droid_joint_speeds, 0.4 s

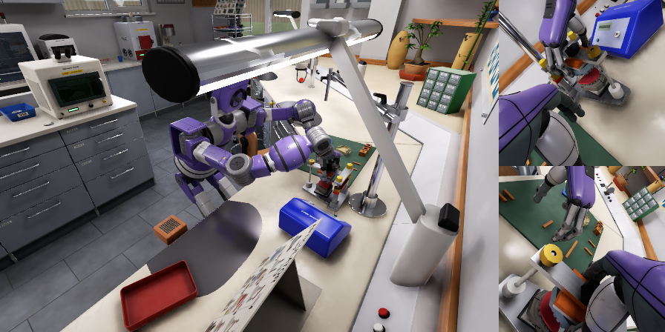R joints 121 9 -61 63 89 -78 -44, 620 70 113, 23 0 -97, -2 100 -1, 61, tips 16 9 125, 25 83 125, 6 87 125, -10 43 56. L joints 109 64 -54 126 76 -83 36, 485 188 93, 0 0 -100, -92 39 0, 82, tips 15 2 124, 24 -95 126, 7 -95 125, -10 -40 67. Torso joints 308. Base. Camera 889 -763 690, -54 64 -54, 78 63 -2

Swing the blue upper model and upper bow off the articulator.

[0.01, 0.00, 0.01, -0.01, 0.00, -0.01, 0.00, 0.54, 0.000, 0.000, 0.000, 0.000, 0.000, 0.000, 0.000, 0.000, 0.000, 0.000, 0.000, 0.000, 0.00, 0.00, 0.00, 0.00, 0.00, 0.00, 0.00, 0.15, 0.000, 0.000, 0.000, 0.000, 0.000, 0.000, 0.000, 0.000, 0.000, 0.000, 0.000, 0.000, 0.000, 0.000, 0.000, 0.000]
